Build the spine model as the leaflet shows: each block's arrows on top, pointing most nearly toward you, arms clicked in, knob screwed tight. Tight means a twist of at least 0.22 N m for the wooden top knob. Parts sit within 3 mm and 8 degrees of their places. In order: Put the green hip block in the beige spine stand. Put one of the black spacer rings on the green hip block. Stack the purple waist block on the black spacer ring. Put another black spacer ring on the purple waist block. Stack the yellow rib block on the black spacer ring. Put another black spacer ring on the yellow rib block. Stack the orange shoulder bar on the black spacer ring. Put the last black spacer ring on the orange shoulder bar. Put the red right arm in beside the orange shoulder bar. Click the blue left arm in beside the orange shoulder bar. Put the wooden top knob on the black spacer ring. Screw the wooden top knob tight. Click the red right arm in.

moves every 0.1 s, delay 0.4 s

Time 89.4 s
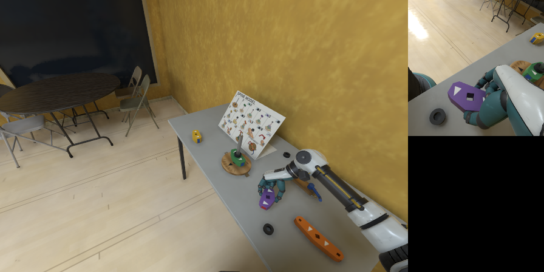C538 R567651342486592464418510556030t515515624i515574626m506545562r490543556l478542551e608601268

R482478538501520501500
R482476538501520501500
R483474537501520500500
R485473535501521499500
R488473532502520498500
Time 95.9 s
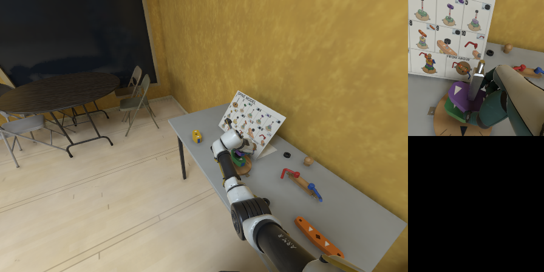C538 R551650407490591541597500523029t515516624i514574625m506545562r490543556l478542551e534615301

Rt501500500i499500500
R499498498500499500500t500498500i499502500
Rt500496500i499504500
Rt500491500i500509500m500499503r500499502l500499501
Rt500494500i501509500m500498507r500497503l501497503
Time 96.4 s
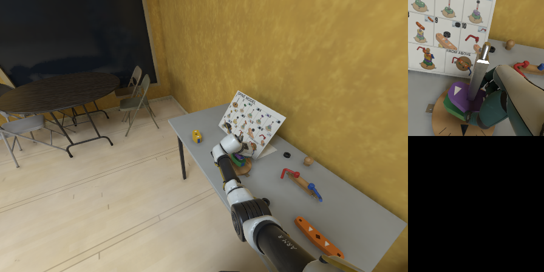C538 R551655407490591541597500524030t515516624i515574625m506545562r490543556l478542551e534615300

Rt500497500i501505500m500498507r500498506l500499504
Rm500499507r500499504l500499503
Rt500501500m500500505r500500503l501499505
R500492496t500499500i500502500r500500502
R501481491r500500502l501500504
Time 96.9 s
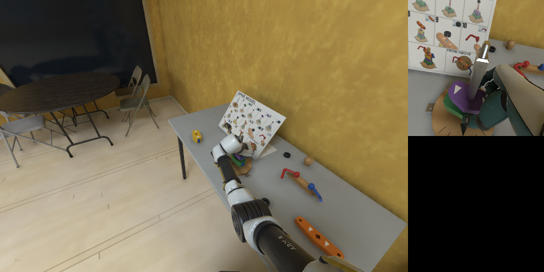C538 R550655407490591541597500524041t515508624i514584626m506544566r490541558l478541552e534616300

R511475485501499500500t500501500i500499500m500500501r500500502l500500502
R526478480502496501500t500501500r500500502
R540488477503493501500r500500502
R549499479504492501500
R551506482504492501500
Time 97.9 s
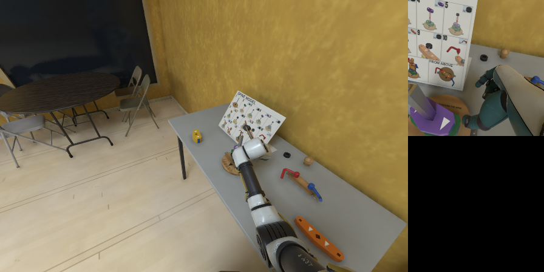C538 R570648396484588544594500534041t515508624i515585626m506543574r490540566l479539560e554626287

R547512485504492501500
R542510486503493501500
R533508489502495501500
R525506492502496501500
R515503495502497501500
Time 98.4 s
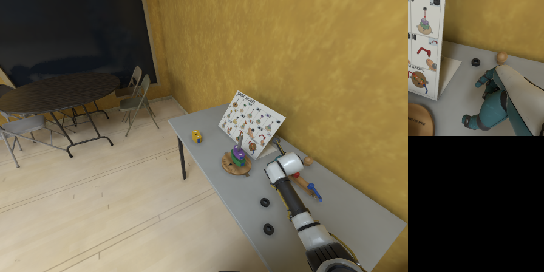C538 R595656389474584547588500548041t515508624i515585626m506543574r490540566l479539560e582623273

R507500497
R501499499500500500500
hold
hold
hold
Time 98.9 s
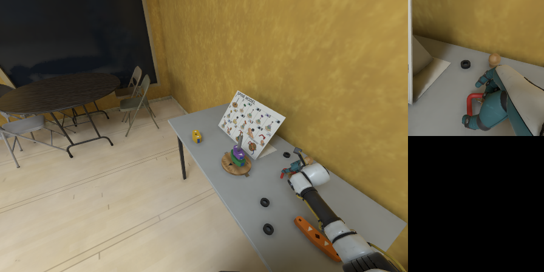C538 R611660384467582548583500557041t515508624i515585626m506543574r490540566l479539560e595616266

hold
B502500499
B507501496
B514501491
B522502487
B530502483
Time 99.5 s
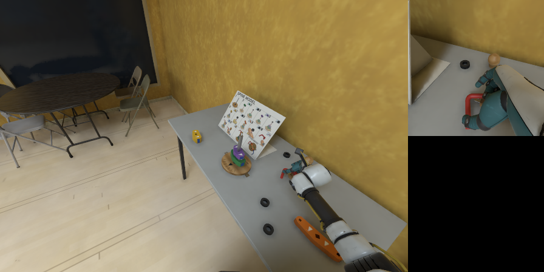C538 R612660384467582548582500557041t515508624i515585626m506543574r490540566l479539560e596616266

B536503480
B541503476
B545503474
B549503472
B550503471
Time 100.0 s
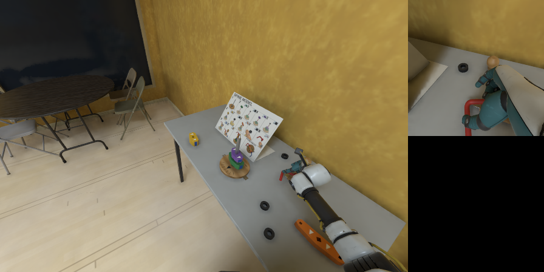C538 R611660385467582548582500557041t515508624i515585626m506543574r490540566l479539560e595616268

B551503471
B549503471
B546503473
B544503475
B539503478
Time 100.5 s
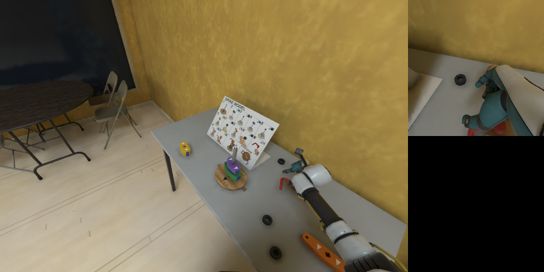C538 R612660384467582548582500557041t515508624i515585626m506543574r490540566l479539560e596616266

B533502480
B526502484
B519502489
B512501494
hold
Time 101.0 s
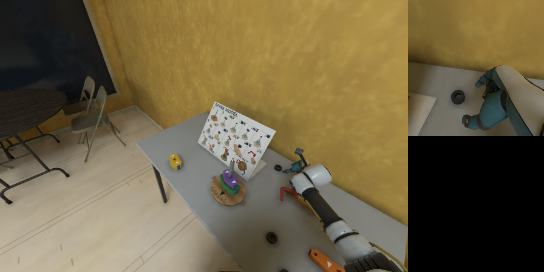C538 R612660384467582547582500557041t515508624i515585626m506543574r490540566l479539560e596615266

hold
hold
hold
hold
R495510507t500502500i500499500
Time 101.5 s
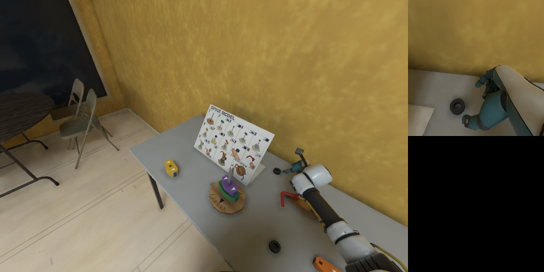C539 R612660383467582548582500557041t515508624i515585626m506543574r490540566l479539560e597615265

R490522514500499500500i500498500
R486531518t500507500i500493500m500500498r500501498l500500498
R486531518t500501500i500499500m500501500r500501500l501500500
R487527516500500499500t500506500i500495500m500500499r500500499l500500499
R489521512i500494500m500500501r500500501l500500501
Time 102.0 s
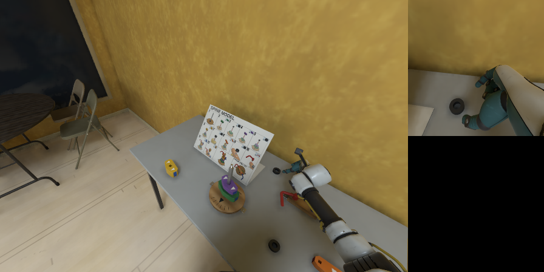C538 R611661385468582548583500557041t515508624i515585626m506543574r490540566l479539560e594616267

R494512506t500511500i500488500
R497504501500501500500t500510500i500494500r500500501
Rt500503500i500494500
Rt499499500i500497500
Rt499502499i500492498
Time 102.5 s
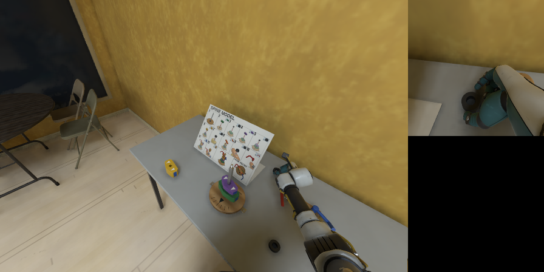C538 R605676393467582547582500558030t515515624i515578626m506543573r490540565l479539559e579621280

Rt500508498i501489497m500500497r500500497l500500498
Rt500512498i501488497l501500497
R499492498t500512498m500500497r500500497
R499479499m500500497r500500497l501501497
R500462500500498500500t500510498i501491498m500500497r500500497
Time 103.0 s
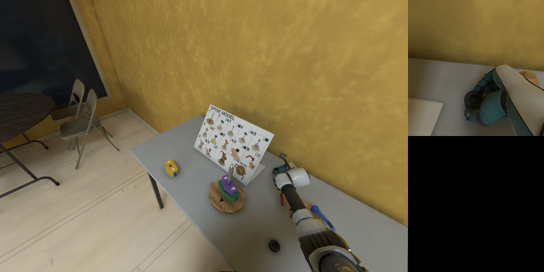C538 R605677394467582547582500557022t516520625i515570626m506543574r490540566l479539560e577621281

R500450499500492500500t500506499i501495499m500500497r500500497l500500498
R499443499500487500500m500500497r500501497l500500498
R498441499500484500500t501507499i501494499l500501498
R497440498500483500500t501508499i501492499m500501498
R496439498500483500500t501509498i501491498m500501498r499501498l500501499
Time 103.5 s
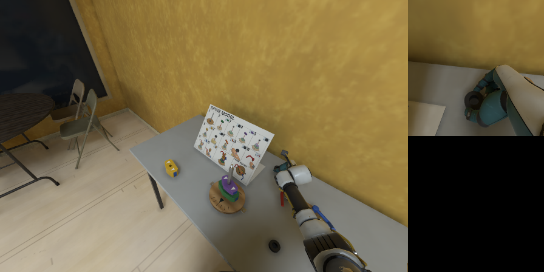C538 R605671394467582547582500558020t515521624i515569625m507544569r490540561l479540555e581621279

R496439498500483500500t500510498i501490498m500501498l500501499
R496439499500483500500t501511498i502489497m500501498l500501499
R494440498499483501500r500501499l500501499
R490441496499483501500
R482445492500483500500i501489498r500501499
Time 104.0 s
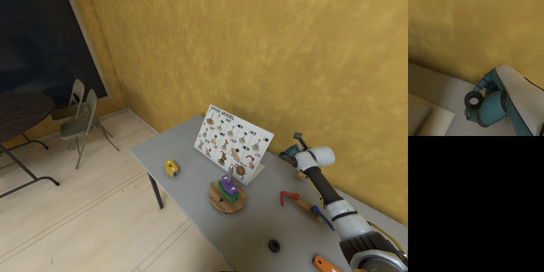C538 R604643394457582537565500576021t515521624i515569625m507544565r490541558l479541553e598609276

R472451486500483500500
R462463481500483500500t501509498i500491498
R455476478500483500500t501511498i501490497
R450490476500483501500i501489497
R448498475500484501500
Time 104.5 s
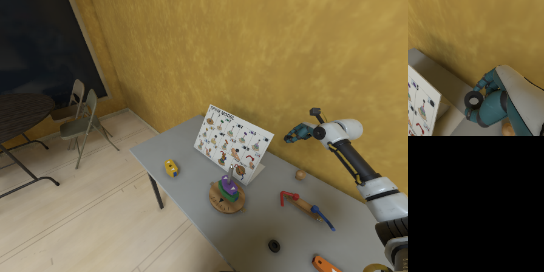C538 R599614392448582523540500592021t515521624i516569625m507545563r490543556l478542551e609591278

R448504475500484501500
R447507475500483501500
R448508476500483500500
R448508476500483500500t501510498i501491498
R448507476500484500500t501508499i501492499
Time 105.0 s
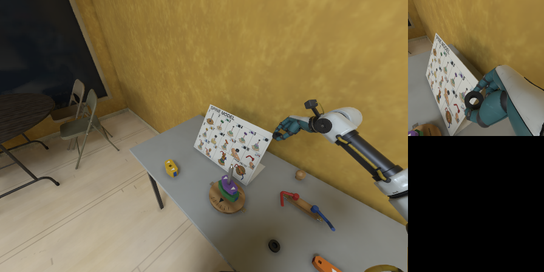C538 R577604381443582507512500599021t515521624i515569625m507545563r490543556l478542551e615582274

R448508476500484501500t501510498
R451507478500484500500t501506499i501494499
R455508480499486500500t501507499i502493498r500500501
R464508484499488500500t500504500i501495499m500499502l501499501
R474509488500491500500r500499502l501499502
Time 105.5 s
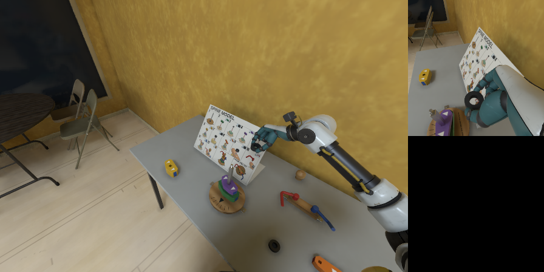C538 R551608368443582491483500599021t516521624i514569625m507545563r490543556l478542551e610593275

R485507492500494500500m500499503r500499502
R493503496
hold
hold
hold
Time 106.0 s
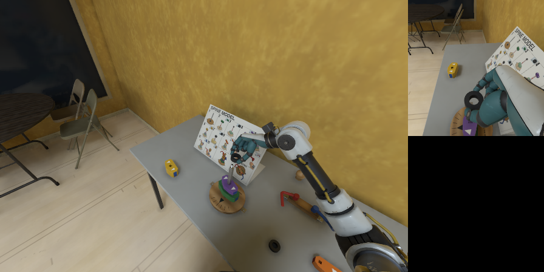C538 R532613358447582478461500592021t516521624i515569625m507544565r490542557l479541552e595610279

hold
hold
R499499500
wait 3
R498505498
R497513497500500499500
R497518497
R498519498
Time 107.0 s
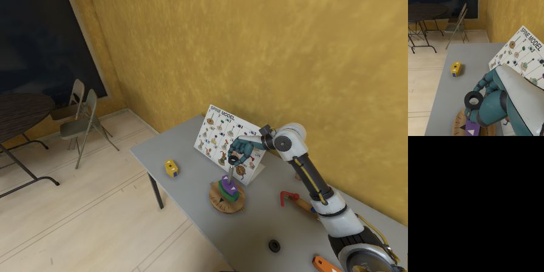C538 R530615358447582476460500591021t515521625i515569625m507544566r490542559l479541553e592612280

R499517499
R499516500
R499520500
R499527499
R499537499
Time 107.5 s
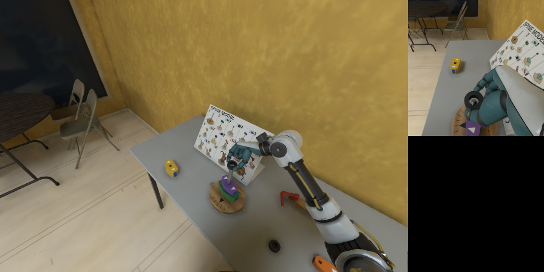C538 R529622357448582476459501591021t515521625i515569625m507544566r490542559l479541553e590615277

R499541500
R499539499
R499532499501500499500t501506499r500500501l500499501
R499522499
R499513500
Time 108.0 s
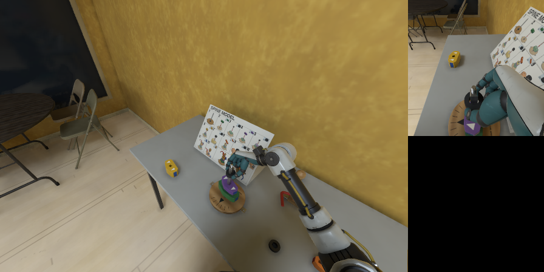C538 R529637357448582476459501591021t515521625i515569625m507544566r490542559l479541553e586620273

R499505500t501505499
R500502499500500500500t500504499i500496499
Rt500501500i500499500
R499499499500499500500t500499500i500501500
Rt500497500i500503500
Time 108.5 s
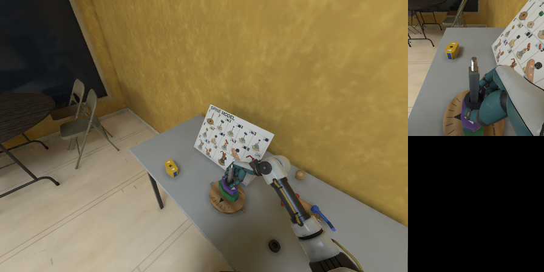C538 R529650357448582476459501591021t516521624i515570625m507544566r490542560l478540554e581625269

Rt500495500i500505500
R499498500t499491500i500512500m500500503r500500502l500500502
Rt499494500i500512500m500499505r500500503
Rt499498500i500510500m500500506r500500503
Rt500501500i500501500l500500502
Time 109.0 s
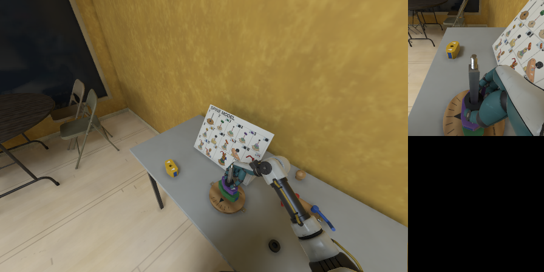C538 R530650357448582476459500591024t516519624i515571625m507544566r490542560l478540554e580625269

R503493501t500499500i500499500m500500503r500500502
R509483504r500500502l500500502
R514469506t500489500i500509500
R514457506r500499501l501500501
R511449505r500499501
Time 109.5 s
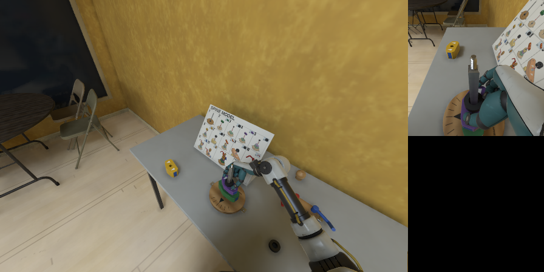C538 R530650357448582476459501591036t515513624i515583625m507544573r490542563l478540557e580625269

R507445503l501499501
R503448501r500499501
R500453500
R499462499
R499471499
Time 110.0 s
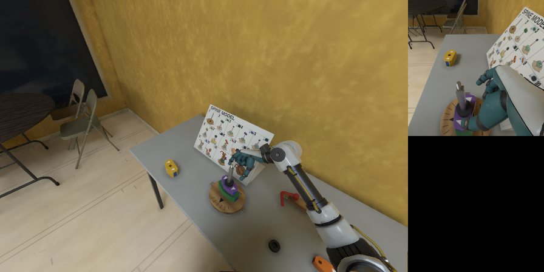C538 R536632360448582476459500591050t515502624i515592625m507543574r490541565l479540559e590617274

R499481499
hold
hold
hold
B500503500
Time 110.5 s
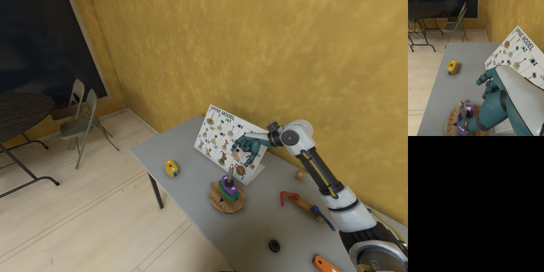C538 R537613360448582476459500591051t515502624i515592625m507543574r490540566l479539560e597607280

B501510500
R497498499 B502521500
B503532500
B504542500
B505551500
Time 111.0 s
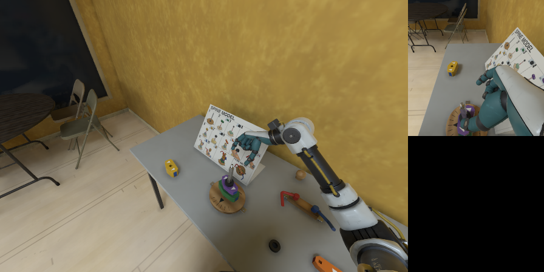C538 R536612360448582476459501591051t515502624i515592625m507543574r490540566l479539560e597606281

B505558500
B505562500
B506566500
B506567500
B506567501
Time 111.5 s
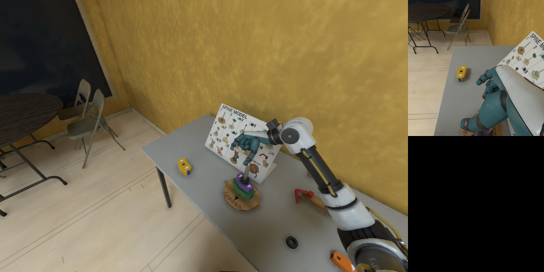C538 R535611360448582476459500591051t515502624i515592625m507543574r490540566l479539560e599607282

B506564501
B505559500
B504552500
B504544500
B503535500
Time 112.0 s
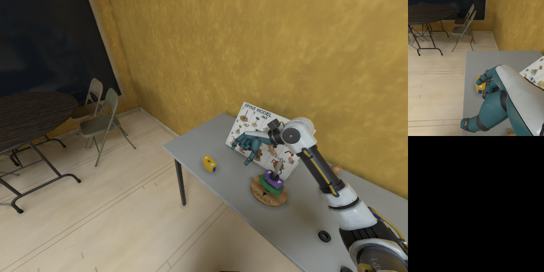C538 R536612360448582476459501591051t515502624i515592625m507543574r490540566l479539560e601606282

B502524500
B501513500
hold
hold
hold
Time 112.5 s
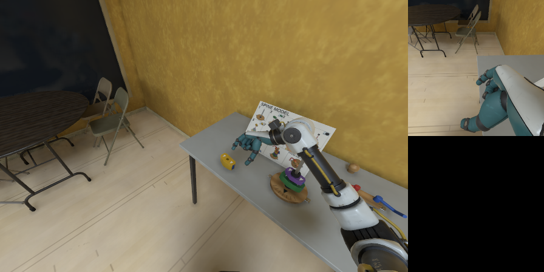C538 R538612361448582476459501591051t515502624i515592625m507543574r490540566l479539560e601605281

hold
hold
hold
hold
hold
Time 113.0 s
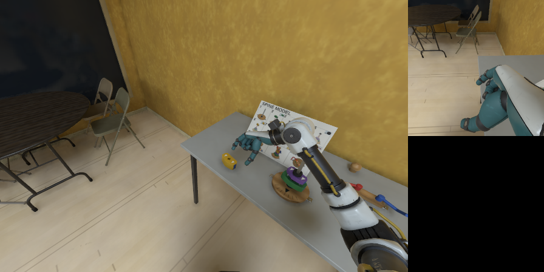C538 R537612361448582476459501591051t515502624i515592625m507543574r490540566l479539560e597605281

hold
R500502502500504500500
R501507506500508500500
R503512510500513500500
R504515513500516500500
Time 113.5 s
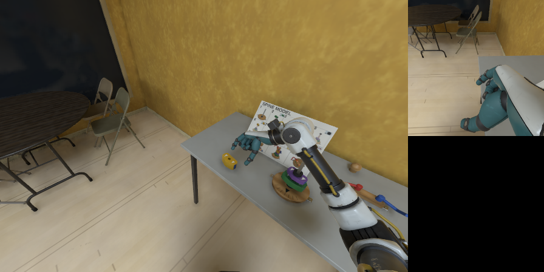C538 R537612360448582476459501591051t515502624i515592625m507543574r490540566l479539560e597606281

R505517514500518500500
R505518515501519500500
R505518516501520499500
R505519516500520499500
R505519516500520500500
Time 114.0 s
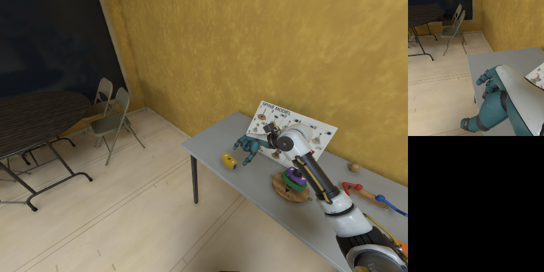C538 R538617366444582486477501597051t515502624i515592625m507543574r490540566l479539560e596609279

R505519516500520500500
R505519516500521500500
R504519516500521499500
R504519516501520499500
R503518516501520499500
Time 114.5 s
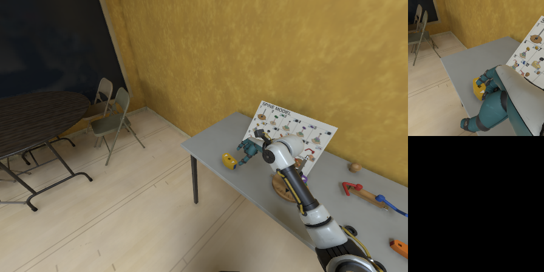C538 R541627375443582506511501599051t515502624i515592625m507543574r490540566l479539560e585620275

R504518516501520500500
R503519517500520500500
R503519516500520500500
R502518516500520499500
R502518515500519499500
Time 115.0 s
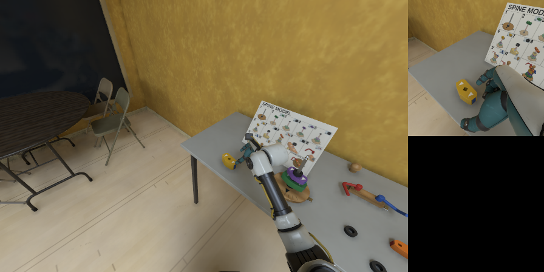C538 R544638384449582525545500589051t515502624i515592625m507543574r490540566l479539560e568629275

R501517515501518499500
R499515512501516500500
R498511509501512500500
R498508505500509500500
R498505503500507499500
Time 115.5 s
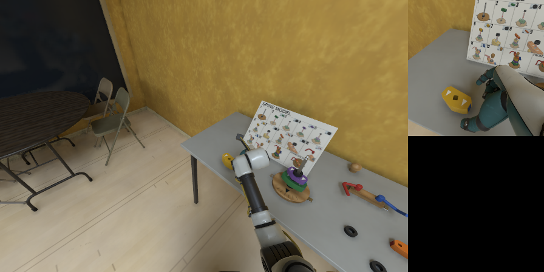C538 R547648393460582540572501570051t515502624i515592625m507543574r490540566l479539560e553631278

R498502501
hold
hold
hold
hold
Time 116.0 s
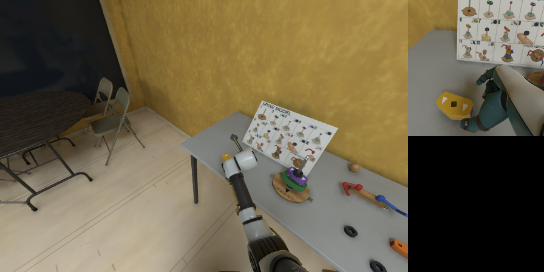C538 R547653397468582547583500556051t515502624i515592625m507543574r490540566l479539560e544630281

R494510506t500501500
R490522513500500501500t500505500i500495500m500500499r500500499
R486530517t500503500i500497500m499500500r500501500
R487530518t500506500i500494500m500500499r500500499
R488527515t500501500i500501500m500500501r500500501
R490521512t500505500i500495500
R494512507t500511500i500488500
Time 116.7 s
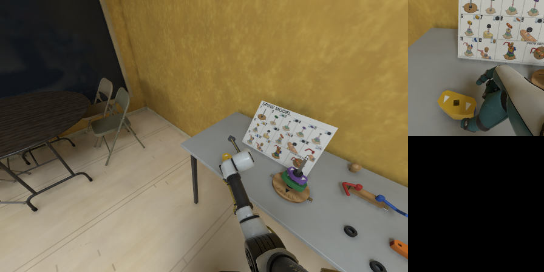C538 R545658400468582547583500556049t515503624i515591625m507543574r490540566l479539560e542629283

Ri500489500
Rt500501500i500499500m500500499r500500499
Rt501504499i501496499m500500498r500500498l500500499
Rt501511499i502490499m500500497r500500497l500500497
Rt500514498i501487498m500500497r500500497
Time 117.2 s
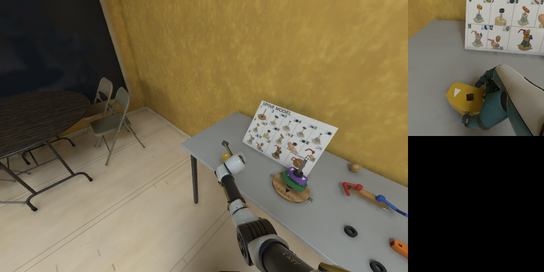C538 R540671407468582547583501556037t515511625i515582626m506543575r490540566l479539560e537624290

Rt500517498i501484498m500500497r500500497l501501497
R499492499t500517498m500500497r500500497
R499480499i501484498m500500497r500500497l501501498
R497464501m500500497r500500497l500500498
R495453503m500500497l500500498
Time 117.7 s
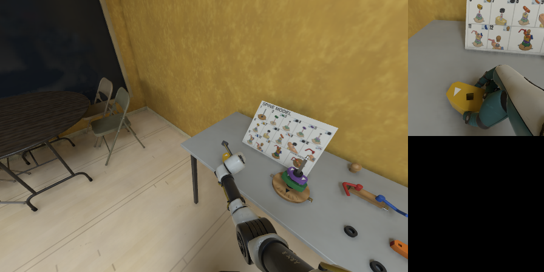C538 R540671407468582547583501556032t516514624i516578625m506543572r490540564l479539557e537624290

R491447507m500500497r500501497l500500498
R488446510500499500500
R485446513i502484497m500501498l500501498
R484447514500499500500m500501498r499501499
R484447514
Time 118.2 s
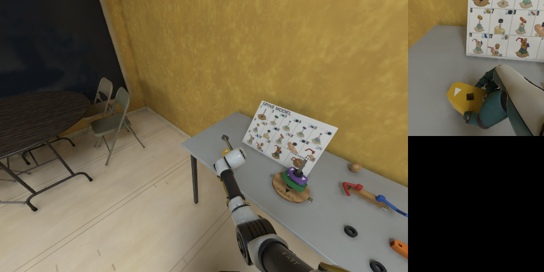C538 R539660408468582548583501555031t515515624i514578625m506543567r491540559l479540554e537624290

R484447514501498500500
R484447514m500501499r500501499l500501500
R484448514
R485452513500499499500
R486458511
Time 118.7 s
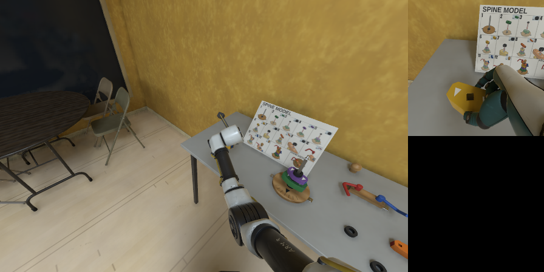C538 R532634414467582547582501557031t515515625i515577625m506544563r490542557l479541551e531616299

R489465508500499500500
R492472506
R495482503
hold
hold
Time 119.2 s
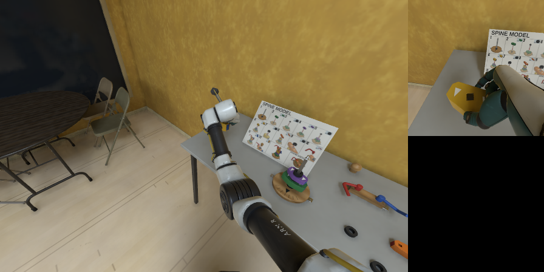C538 R525610422466582547581500558032t515515625i515577625m506545562r490542556l478542551e525602310

hold
hold
hold
R499497498
hold
R499497498
